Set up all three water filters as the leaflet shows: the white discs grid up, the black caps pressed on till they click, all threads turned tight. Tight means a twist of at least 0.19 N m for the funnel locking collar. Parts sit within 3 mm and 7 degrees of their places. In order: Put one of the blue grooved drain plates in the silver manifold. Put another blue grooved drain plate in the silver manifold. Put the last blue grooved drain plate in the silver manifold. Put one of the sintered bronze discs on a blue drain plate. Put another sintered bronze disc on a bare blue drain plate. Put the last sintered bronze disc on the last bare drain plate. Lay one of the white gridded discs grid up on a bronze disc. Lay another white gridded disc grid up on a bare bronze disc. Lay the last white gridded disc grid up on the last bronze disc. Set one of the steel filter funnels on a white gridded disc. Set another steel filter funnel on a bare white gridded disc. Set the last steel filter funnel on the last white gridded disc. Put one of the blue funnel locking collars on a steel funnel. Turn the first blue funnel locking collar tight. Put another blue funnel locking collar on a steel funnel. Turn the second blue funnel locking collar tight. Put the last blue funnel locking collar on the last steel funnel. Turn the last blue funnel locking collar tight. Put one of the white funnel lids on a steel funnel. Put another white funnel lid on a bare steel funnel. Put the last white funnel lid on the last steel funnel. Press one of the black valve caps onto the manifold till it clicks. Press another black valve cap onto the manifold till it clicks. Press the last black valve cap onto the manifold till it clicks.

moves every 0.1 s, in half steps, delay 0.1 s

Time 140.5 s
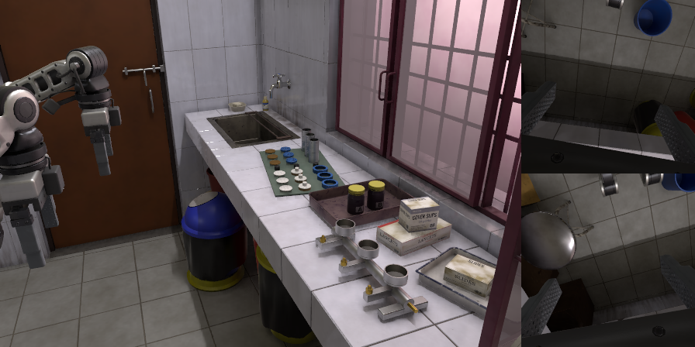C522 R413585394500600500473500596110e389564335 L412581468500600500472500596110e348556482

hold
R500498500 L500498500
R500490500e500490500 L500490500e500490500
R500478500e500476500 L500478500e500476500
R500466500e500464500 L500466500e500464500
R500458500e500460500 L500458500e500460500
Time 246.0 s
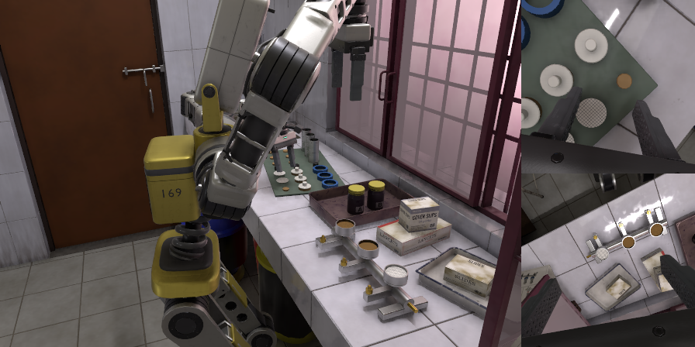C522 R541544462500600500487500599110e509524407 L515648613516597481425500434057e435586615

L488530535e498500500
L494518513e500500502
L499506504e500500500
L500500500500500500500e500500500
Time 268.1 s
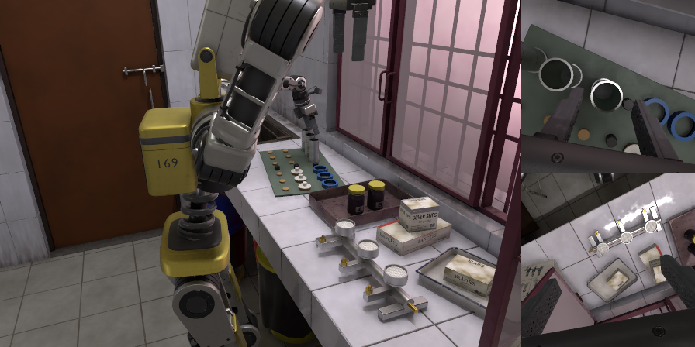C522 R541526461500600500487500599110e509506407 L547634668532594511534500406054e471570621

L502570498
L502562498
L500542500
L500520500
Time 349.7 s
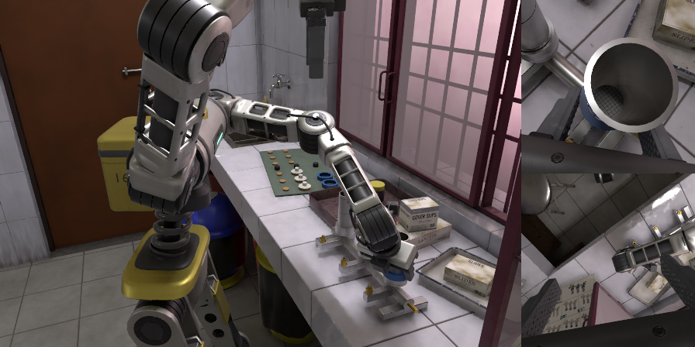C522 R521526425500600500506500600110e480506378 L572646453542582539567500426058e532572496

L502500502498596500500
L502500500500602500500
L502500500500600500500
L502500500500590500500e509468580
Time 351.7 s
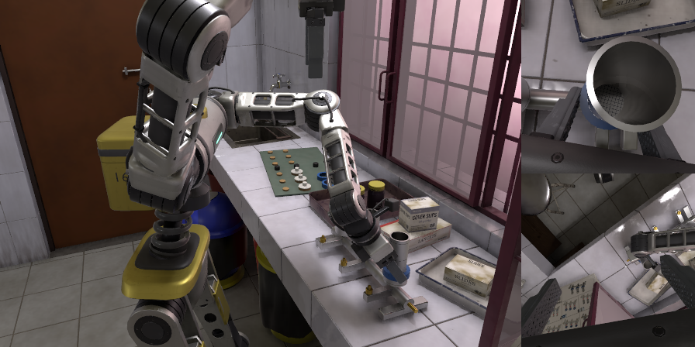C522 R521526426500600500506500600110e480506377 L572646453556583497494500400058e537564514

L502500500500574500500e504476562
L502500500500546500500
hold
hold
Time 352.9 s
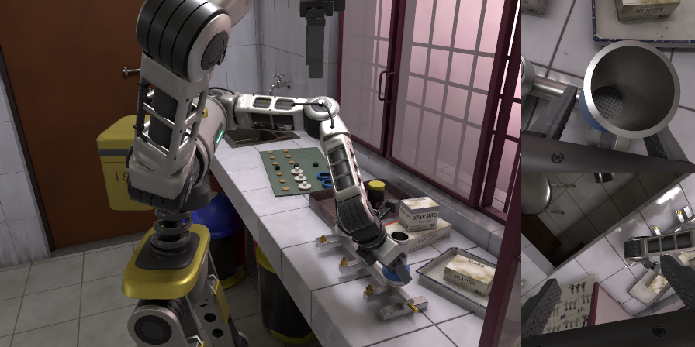C522 R521526426500600500506500600110e480505377 L572646453546583532557500418067e533571500

L498500500500432500491
L500500500500488498500
L502498500500544498490
L502500502500580500500
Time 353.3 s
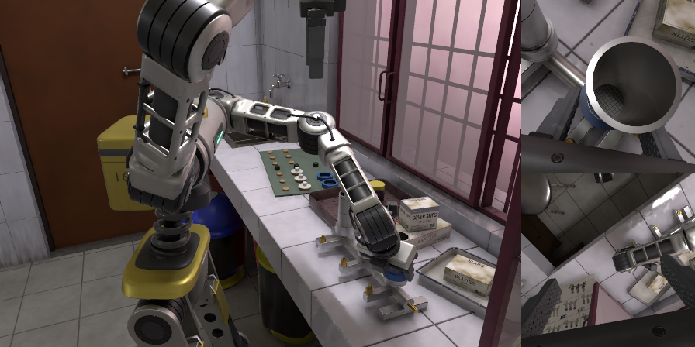C522 R521526425500600500506500600110e480505377 L572646453542583538567500426059e532573496

L502500502500596500500e530454582
L502500502500602500493
L502500502500600500504
L502500500500590500500e509468578
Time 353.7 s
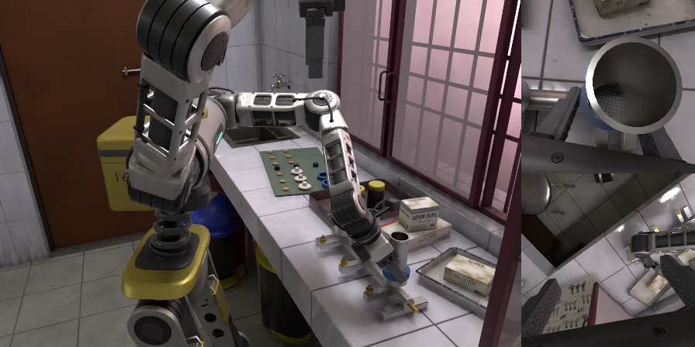C522 R521526426500600500506500600110e480506377 L572646453556583501502500400059e537565514

L502500500500570500510
L502498500500514500500
L502500500500458500500
L500500498500420500500e494526426
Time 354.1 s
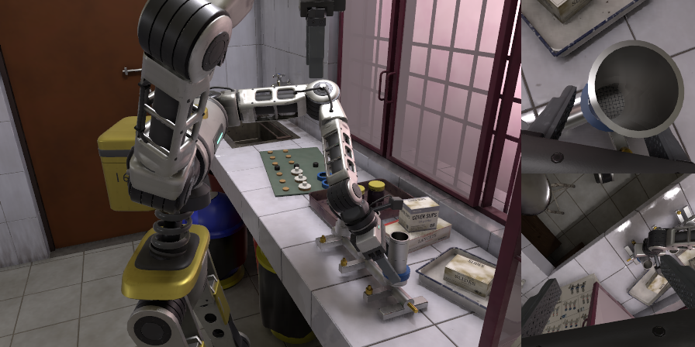C522 R521526426500600500506500600110e480506378 L572646453556583493488500401069e537563518

L500500500500404500500
L500500500500400500500
L498500500502402500500
L498500500502412500500
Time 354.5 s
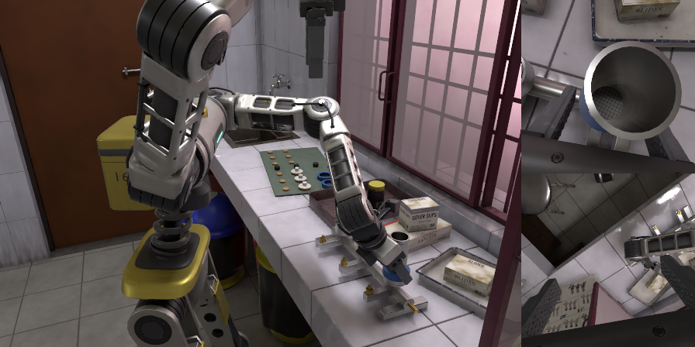C522 R521526426500600500506500600110e480505377 L572646453544583536563500422069e533571500

L498500500500432500489
L500500500500486498500
L502498502500542498493
L502498502500580500500
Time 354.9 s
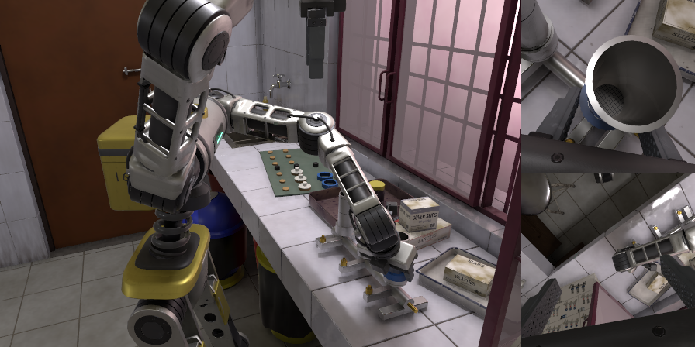C522 R521526425500600500506500600110e480505377 L572646453542583538567500426059e532573496

L502500502500596500493e530452582
L502500502500602500500
L502500502500600500504
L502500500500590500500
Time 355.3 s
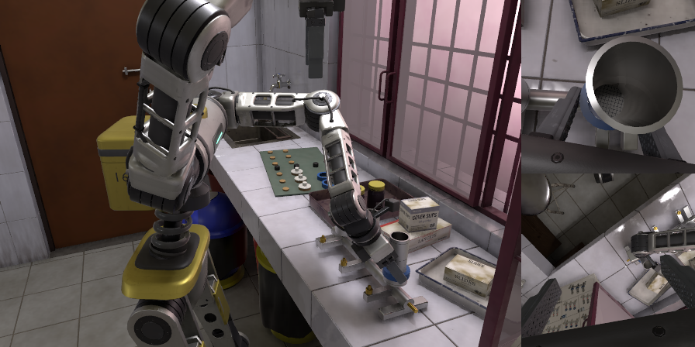C522 R521526426500600500506500600110e480506377 L572646453556583501502500400059e537565514

L502500500500570500510e503476560
L502498500500514500500
L502498500500458500500
L500500498500420500500
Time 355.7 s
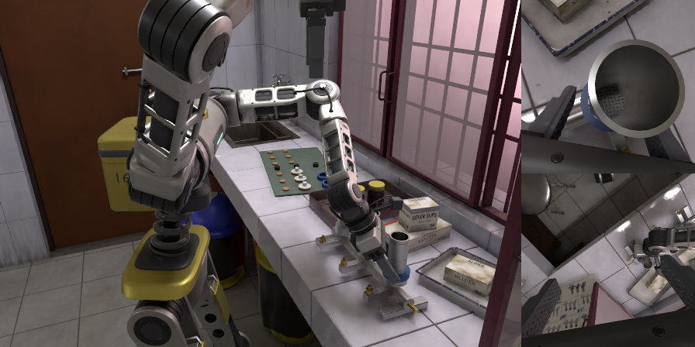C522 R521526426500600500506500600110e480506378 L572646453556583493488500401069e537563518

L500502500500404500500e488532413
L500500500500400500500
L500498500502402500500
L498500500502412500500
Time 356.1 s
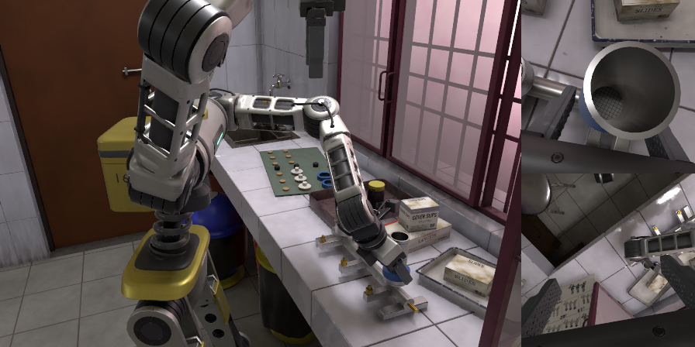C522 R521526426500600500506500600110e480506378 L572646453546583532556500417069e533571500

L498500500500432500489
L500500500500486498500
L502500502500542498494
L502500502500580500500
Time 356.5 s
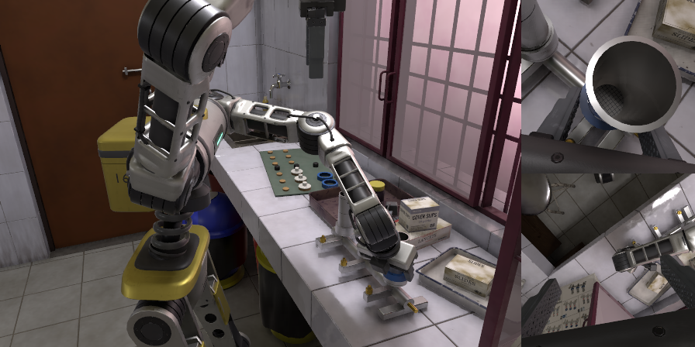C522 R521526425500600500506500600110e480506378 L572646453542582538567500426058e532573496

L502500502500596500493
L502500502500602500504
L502500500500600500500e516462585
L502500500500590500500
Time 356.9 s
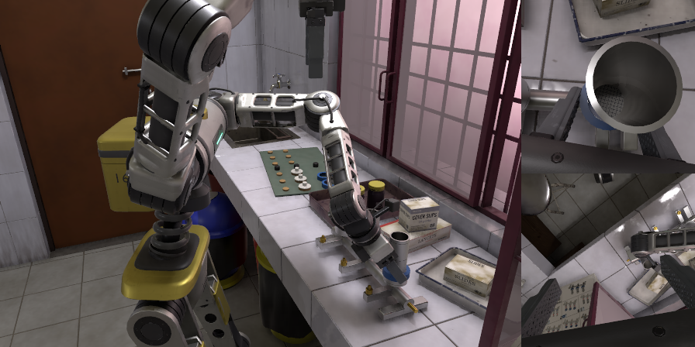C522 R521526426500600500505500600110e480506378 L572646453556583497494500400058e537564514

L502500500500574500500
L502500500500544500500
hold
hold
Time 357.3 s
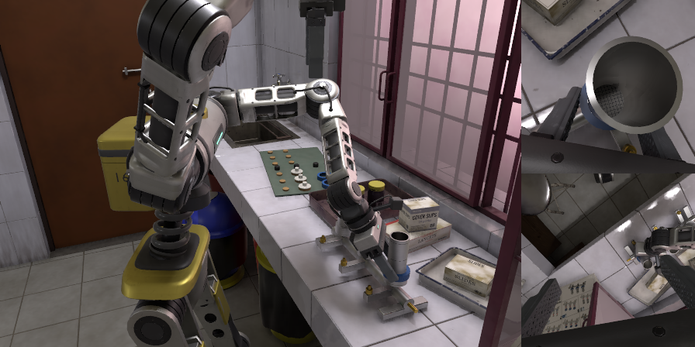C522 R521526426500600500506500600110e480506377 L572646453553583482467500405058e537562523

hold
L502500500500470500510e499502474
L502500500500438500509
L502500498500416500500
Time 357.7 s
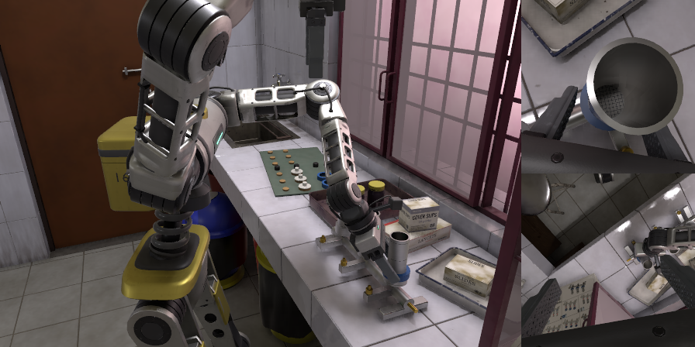C522 R521526426500600500506500600110e480506378 L572646453556582493488500401067e537563518

L500502500500406500500e488532415
L500500500500400500500
L498498500500402500500
L496500501500412500500
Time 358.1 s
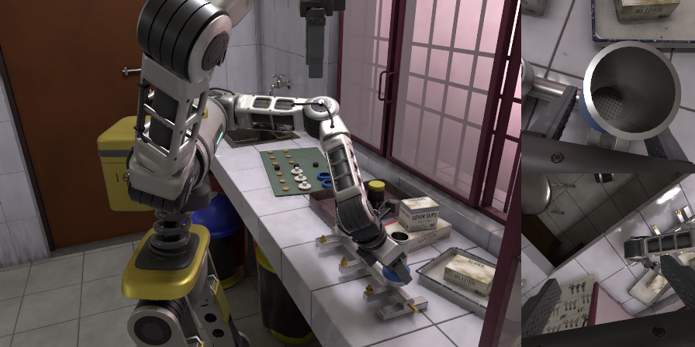C522 R521526425500600500506500600110e480506378 L572646453546583532556500417067e533571500

L500500500500432500491
L500500500500486500500
L502500500500544500492
L502500502500580498500
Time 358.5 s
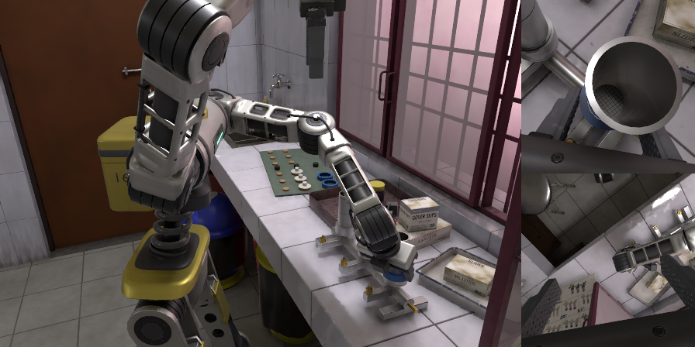C522 R521526425500600500506500600110e480506377 L572646453541583538567500426059e532573496

L502500502500596498500
L502500502500600500504
L502500500500600500490e516462585
L502500500500590500500
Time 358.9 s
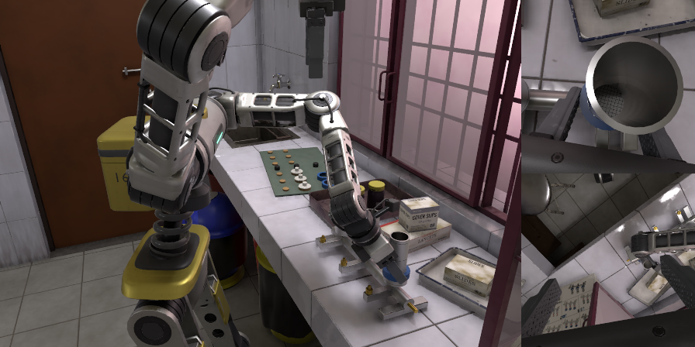C522 R521526426500600500505500600110e480506377 L572646453556583501502500400059e537565514

L502500500500574500500
L502500500500548500500
L502500500500524500500
L502500500500512500500
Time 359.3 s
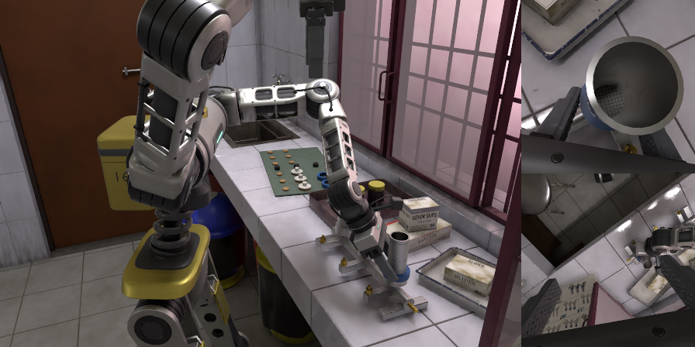C522 R521526426500600500506500600110e480506377 L572646453553583480465500406058e537562524

L502500500500510500500e499492504
hold
hold
hold
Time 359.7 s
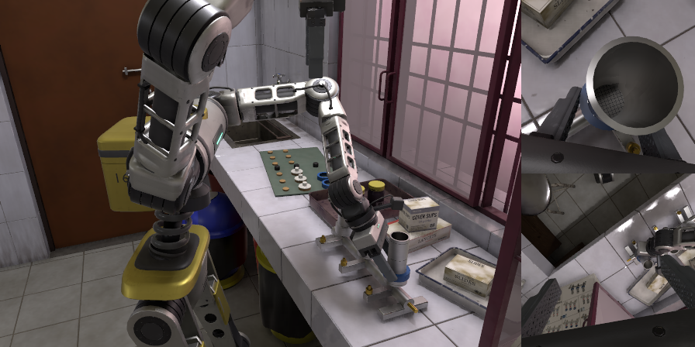C522 R521526426500600500506500600110e480506378 L572646453552583478461500408058e537561525

hold
L502500500500462500510
L502500500500424500509e498520437
L502500498500404500500
L500500498500400500500
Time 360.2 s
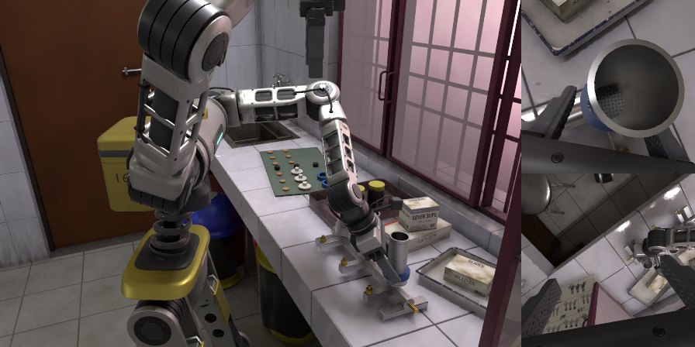C522 R521526425500600500506500600110e480506378 L573646453556583502504500400068e536565514

L498500500500400500500
L498500500502402500500
L498500500502412500500
L498500500500432500491
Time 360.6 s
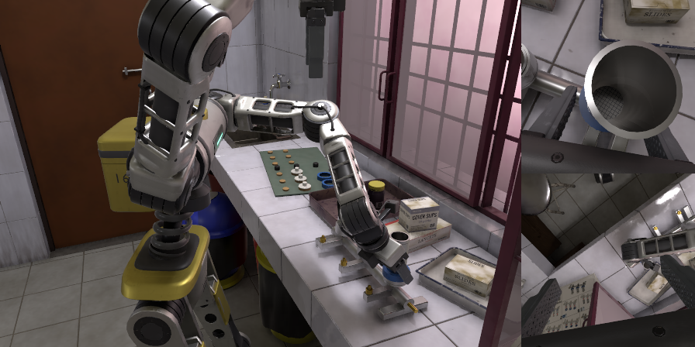C522 R521526426500600500506500600110e480506378 L572646453544583536563500422067e532574496

L500500502500486500500
L500500502500542498492
L502500502500582498500
L502500502500596500500e530452582
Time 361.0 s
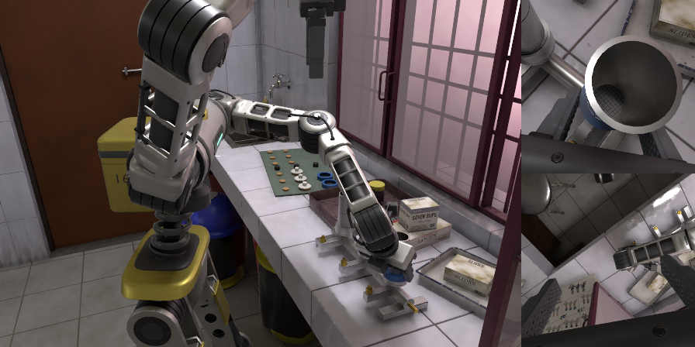C522 R521526425500600500506500600110e480506378 L572646453545582535562500421059e533572500

L502500502500602500500
L502500500500602500490
L500500500502594502500
L498500500502580502500e504474564
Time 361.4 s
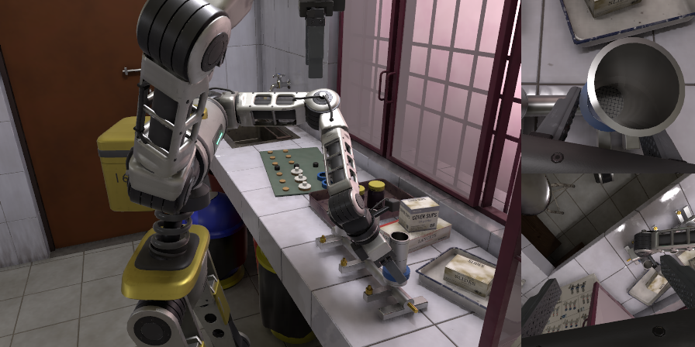C522 R521526426500600500506500600110e480506378 L572646453556583494490500400059e537564518

L496500501500556500500
L496500501500530500500
L498500500500518500500
L500500500500516500500
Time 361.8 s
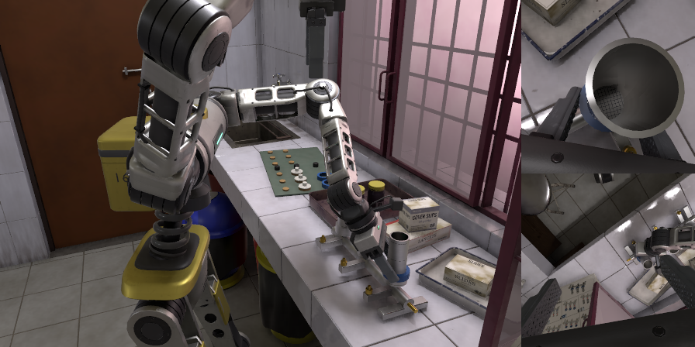C522 R521526425500600500506500600110e480506378 L572646453553582481466500406058e537562524

hold
hold
L502500500500514500500
L502500500500518500500
